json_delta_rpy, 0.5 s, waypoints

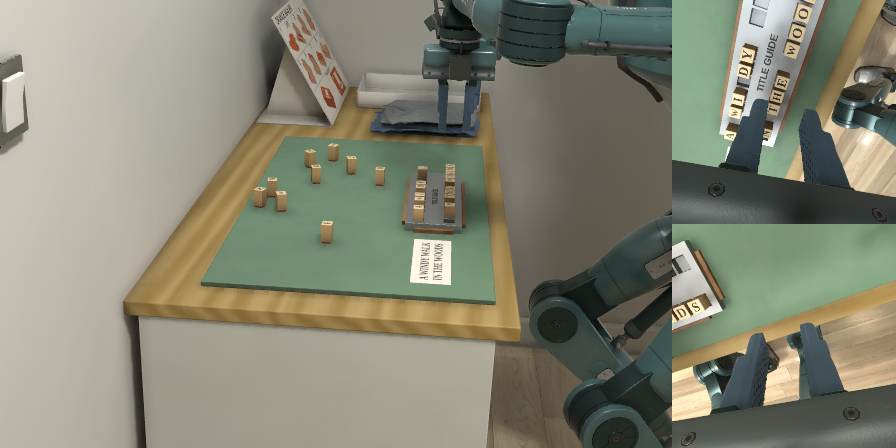R 364 -198 135, 1 1 -100, -21 -98 -1, 27. L 414 6 149, 0 1 -100, -100 1 0, 27. Base. Camera 564 1525 562, 2 -93 -36, -100 -3 2

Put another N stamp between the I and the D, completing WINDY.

{"right": {"position": {"x": 0.0, "y": 0.7, "z": 0.3}, "rotation": {"roll": -0.1, "pitch": 0.0, "yaw": 0.0}}, "left": {"position": {"x": 0.1, "y": 0.7, "z": 0.0}, "rotation": {"roll": -0.1, "pitch": 0.0, "yaw": 0.0}}, "base": {"forward": 3.9, "left": 46.8, "turn_left": 14.4}}
